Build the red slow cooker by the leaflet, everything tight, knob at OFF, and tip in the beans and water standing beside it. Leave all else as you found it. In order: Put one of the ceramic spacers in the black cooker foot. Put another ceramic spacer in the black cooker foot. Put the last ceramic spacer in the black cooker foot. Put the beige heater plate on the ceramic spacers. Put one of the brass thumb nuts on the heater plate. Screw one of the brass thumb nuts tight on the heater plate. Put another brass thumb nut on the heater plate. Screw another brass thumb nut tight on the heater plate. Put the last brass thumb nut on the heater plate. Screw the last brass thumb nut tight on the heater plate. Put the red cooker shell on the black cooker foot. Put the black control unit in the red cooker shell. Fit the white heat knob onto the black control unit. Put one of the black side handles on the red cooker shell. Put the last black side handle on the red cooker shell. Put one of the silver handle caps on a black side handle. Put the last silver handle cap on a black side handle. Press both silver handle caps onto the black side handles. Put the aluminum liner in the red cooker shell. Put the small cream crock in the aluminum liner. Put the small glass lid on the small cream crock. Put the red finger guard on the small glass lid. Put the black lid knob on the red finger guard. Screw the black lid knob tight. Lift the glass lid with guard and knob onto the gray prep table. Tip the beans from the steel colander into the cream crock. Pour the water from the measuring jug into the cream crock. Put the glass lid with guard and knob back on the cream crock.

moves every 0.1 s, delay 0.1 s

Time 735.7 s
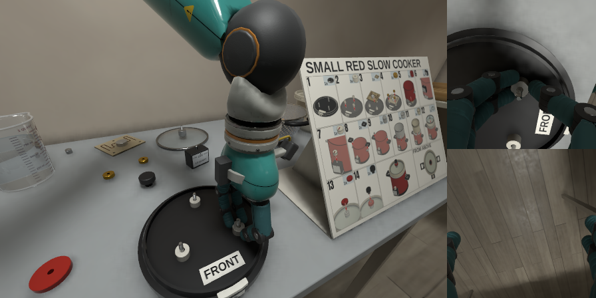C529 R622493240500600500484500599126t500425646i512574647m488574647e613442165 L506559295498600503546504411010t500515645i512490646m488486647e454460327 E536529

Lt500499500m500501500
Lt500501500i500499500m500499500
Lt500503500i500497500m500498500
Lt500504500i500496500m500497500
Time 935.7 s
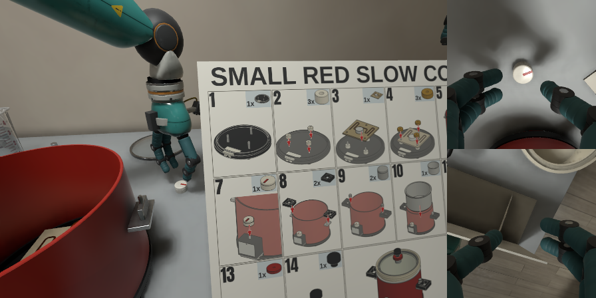C529 R579492321500600500585500552040t500471645i512527647m488528646e624449263 L474554326500600500570500429040t500529645i512472647m488472647e424465280 E492529

L499498500500552500500
L499498499500552500500e499499500
L500497499500552500500
L500497500500545500500
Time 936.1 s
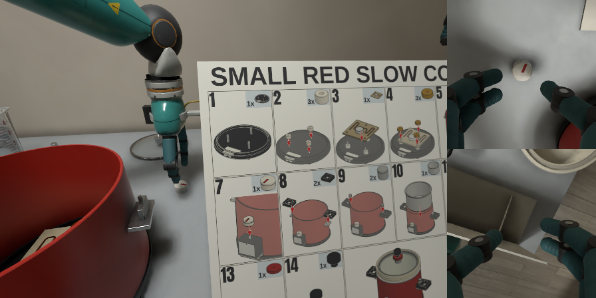C529 R579493321500600500585500552040t500471645i512527647m488528646e624449263 L473553326500600500491500400040t500529645i512472647m488472647e422465279 E492529

L500499500500536500500
L500500501500522500500
hold
hold
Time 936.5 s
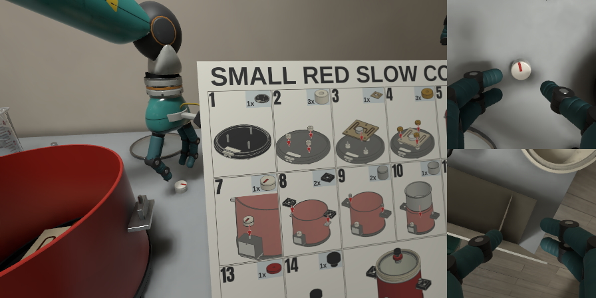C529 R579493321500600500585500552040t500471645i512527647m488528646e624449263 L473552326500600500450500414040t500529645i512472647m488472647e422466279 E492529

hold
L501507498500501500500
L501515497
L501520498
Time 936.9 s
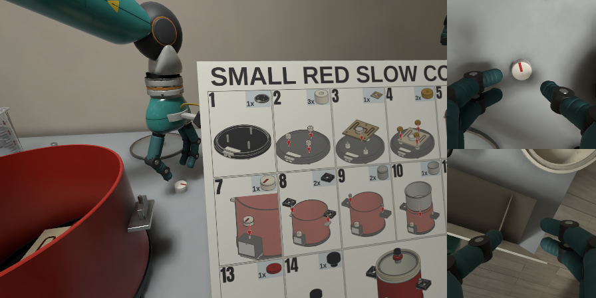C529 R579492321500600500585500552040t500471645i512527647m488528646e624449263 L474554325500600500448500415040t500529645i512472647m488472647e423468279 E492529

L501520499500501499500
L501518500
L500515500500500500500
L500510500
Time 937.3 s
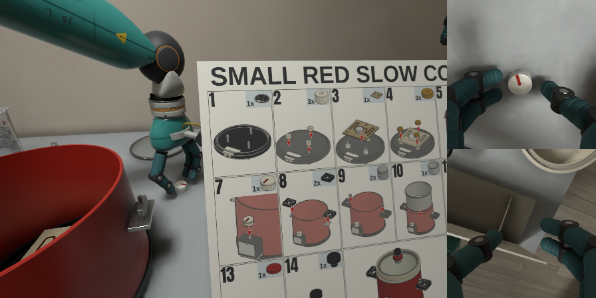C529 R579492321500600500585500552040t500471645i512527647m488528646e624449263 L474562325500600500447500415040t500529645i512472647m488472647e424473280 E492529

L500506500
hold
hold
L499500499
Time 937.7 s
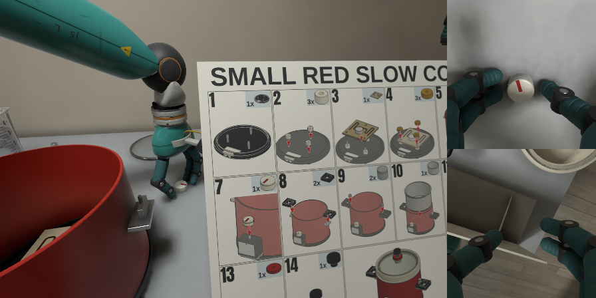C529 R579492321500600500585500552040t500471645i512527647m488528646e624449263 L474564325500600500447500415039t500529645i512472646m488472646e424474280 E492529

L499499498t500496500i500504500m500504500
L500498499t500492500i500507500m500508500
Lt500493499i500505499m500505499
Lt500484495i500513497m500512497
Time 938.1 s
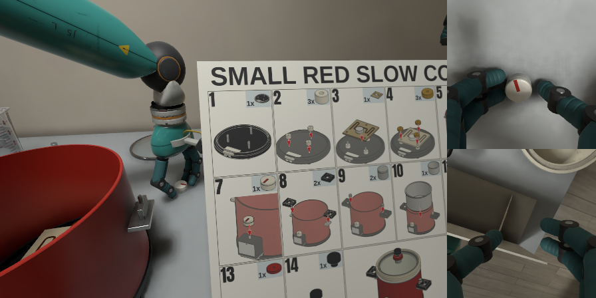C529 R579492321500600500585500552040t500471645i512527647m488528646e624449263 L474564325500600500447500415028t500523645i512477646m488478646e424473279 E492529

L500500500t500498500i500503500m500503500
Lt500503501i500503501m500498501
Lt500496499i500502500m500504499
Lt500484494i500511496m500513496
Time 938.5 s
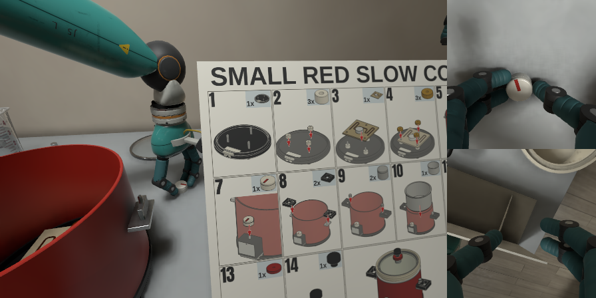C529 R579492321500600500585500552040t500471645i512527647m488528646e624449263 L474564325500600500447500415023t500521645i512481646m488479646e424473279 E492529

Lt500478491i500515494m500517494
Lt500485494i500511496m500513496
Lt500485494i500512496m500515495
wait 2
L500490500
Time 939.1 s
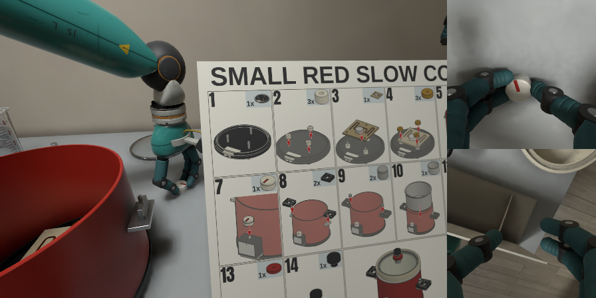C529 R579492321500600500585500552040t500471645i512527647m488528646e624449263 L474564325500600500447500415018t500517644i512484645m488480646e424473279 E492529

L499480499500499500500
L498473498500494500500
L496472497500487500500
L494473496500471500500t500486494i500510496m500514495e491477497
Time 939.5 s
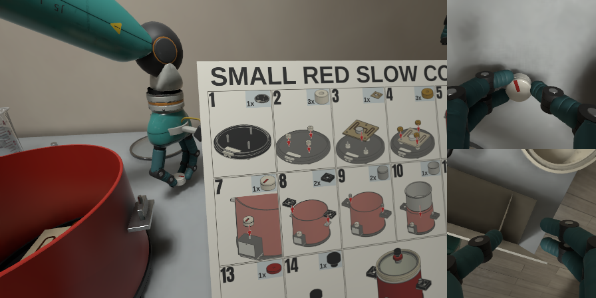C529 R579492321500600500585500552040t500471645i512527647m488528646e624449263 L474557324500600500451500413018t500517644i512484645m488480646e422469279 E492529

L493475494499457500500
L493477492499450500500t500485494i500511496m500515495
L492479491499448501500t500482492i500513495m500517494
L492479492500449501500t500480491i500515494m500519493
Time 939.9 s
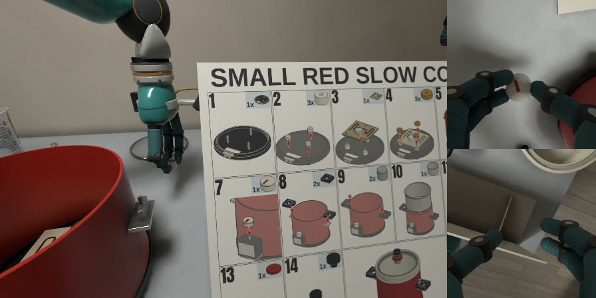C529 R579493321500600500585500552040t500471645i512527647m488528646e624449263 L471546322501600500504500400018t500517644i512484645m488480646e417460278 E492529

L492478492500448501500t500479490i500516494
L493478491499448500500e491479494
L493478491499448500500i500515494e493478493
L494478492500448501500
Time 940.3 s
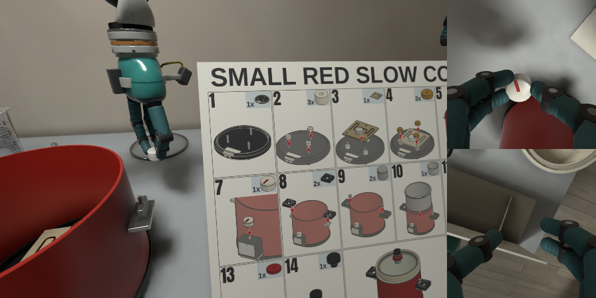C529 R579493321500600500585500552040t500471645i512527647m488528646e624449263 L467535318500600500578499437017t500517644i512484645m488481646e412449274 E492529

L494477492500449501500t500480491i500514494m500518493
L495480491499449500500
L494479491500448500500
L495479491500448501500e496477490
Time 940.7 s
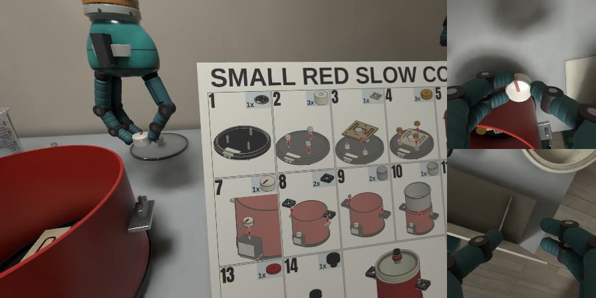C529 R579493321500600500585500552040t500471645i512527647m488528646e624449263 L465527314500600500600500499017t500517644i512484645m488481646e410443271 E492529

L495481489499448501500e498477490
L495484487499449501500e497479490
L496487485500449501500e496481489
L496491482500448500500e496482489
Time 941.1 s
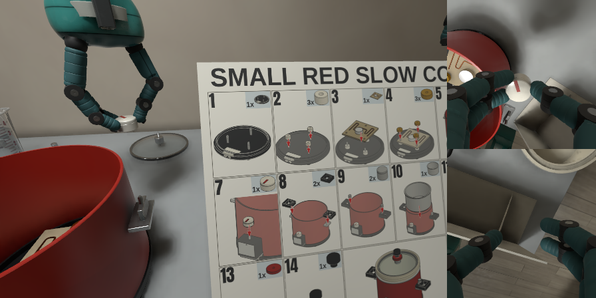C529 R579493321500600500585500552040t500471645i512527647m488528646e624449263 L463519310500600500573500568017t500517644i512484645m488481646e408434267 E492529

L497492480500449500500
L500497477499448501500
L503496477500449501500
L506498476500448501500
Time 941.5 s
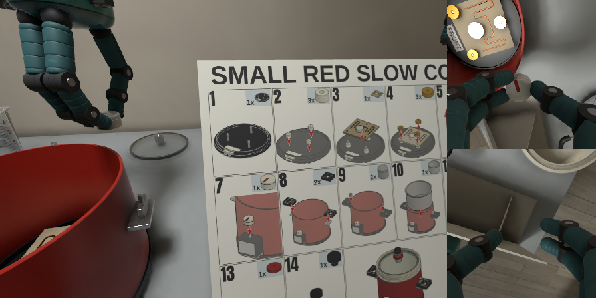C529 R579492321500600500585500552040t500471645i512527647m488528646e624449263 L462515300500600500497500600017t500517644i512484645m488481646e407424261 E492529

L508498476500448501500e510479491
L510498475500448500500e515477491
L512498476500450500500t500481491i500513495
L512500479499457500500
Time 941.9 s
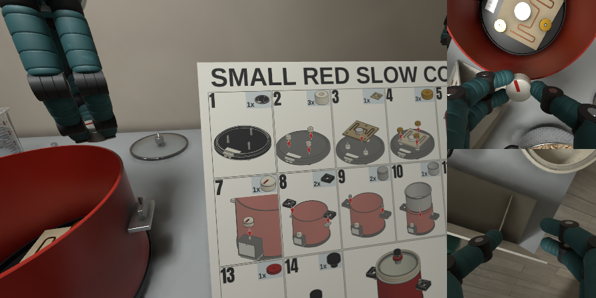C529 R579492321500600500585500552040t500471645i512527647m488528646e624449263 L466515291500600500436500577017t500517644i512484645m488481646e411417258 E492529

L511498485500467501500
L507499491500481500500
hold
Lt500483493i500512496m500516494
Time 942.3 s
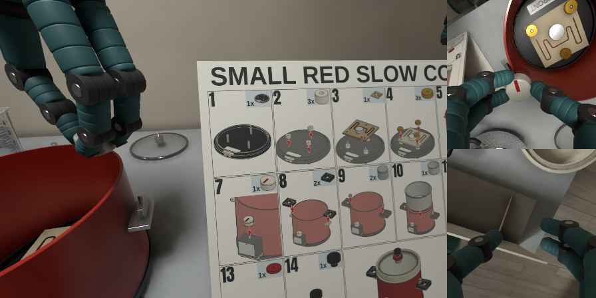C529 R579492321500600500585500552040t500471645i512527647m488528646e624449263 L470514284500600500407500537017t500517644i512484645m488481646e417411256 E492529

Lt500487495i500508498m500513496
Li500508497 B499500501
B493501511
Lt500487495 B482502527
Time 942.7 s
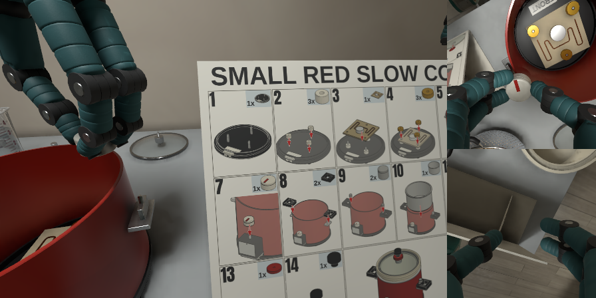C529 R579492321500600500585500552040t500471645i512527647m488528646e624449263 L470514284500600500407500537018t500517644i512484646m488480646e417411256 E492529

B471502545
B464502556
B461503560
B463503556
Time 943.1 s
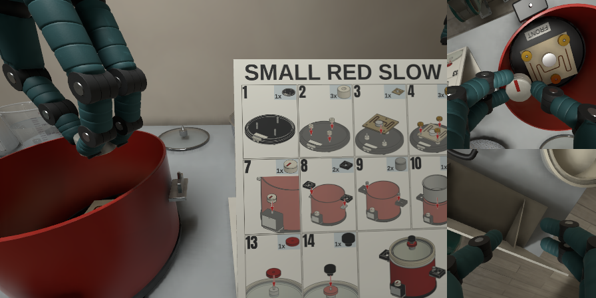C529 R579492321500600500585500552040t500471645i512527647m488528646e623449264 L470514284500600500407500537018t500517644i512484646m488480646e415411252 E492529

B471502545
B483501527
hold
L501501503499500501500t500488496i500507498m500512496
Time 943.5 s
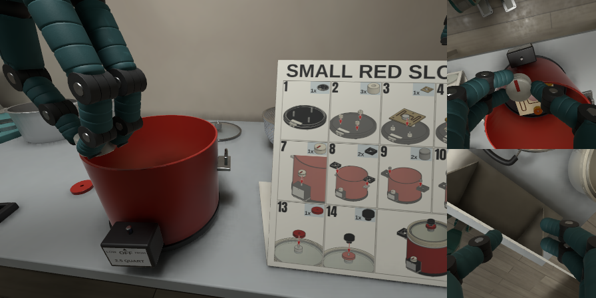C529 R579492321500600500585500552040t500471645i512527647m488528646e624449264 L470514284500600500407500537018t500517644i512484646m488480646e417411257 E492529

hold
hold
hold
Lt500489496i500507498m500511497
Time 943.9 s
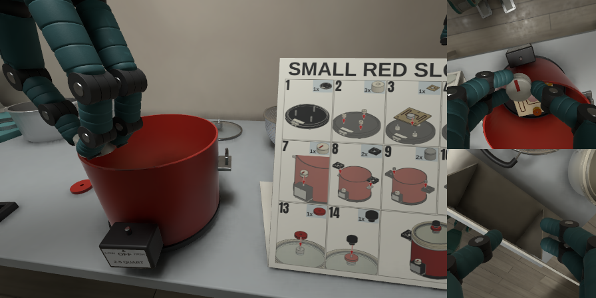C529 R579493321500600500585500552040t500471645i512527647m488528646e624449263 L470514284500600499407500537018t500517645i512484646m488480646e417411256 E492529

Lt500490496i500506498
Lm500510497
Lt500491496
Li500505498
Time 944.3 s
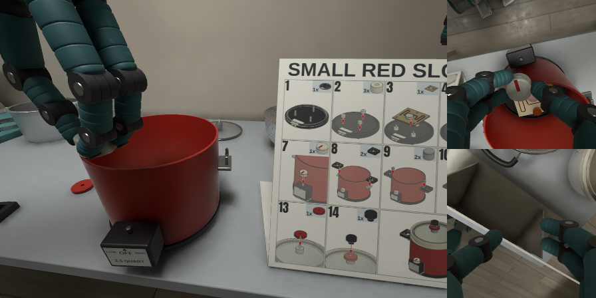C529 R579493321500600500585500552040t500471645i512527647m488528646e624449263 L470514284500600499407500537019t500518645i512483646m488480646e417411256 E492529

R496500500t500505500i500495500m500495500 L500504500
R487500501 L500513500i500506498
R474499501500501500500t500505500i500495500 L499524500t500489496i500507498m500511496
R460498502t500505500i500495500m500496500 L498534500500499500500m500512496
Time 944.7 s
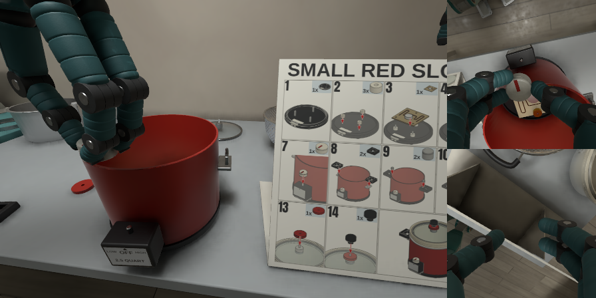C529 R575492321500600500586500552032t500475645i512524647m488524646e622450266 L470518284500600499407500537019t500518644i512483646m488480646e418413259 E492529

R450499502500501500500t500505500i500495500m500496500 L498537500
R442498502500502500500t500505500i500495500m500496500 L499530500t500488495i500508497
R439498501t500505500i500495500m500496500 L500520500501500499500t500486494i500509497m500514495
R439498501500501500500t500505500i500495500m500496500e460498530 Lt500485494i500510497
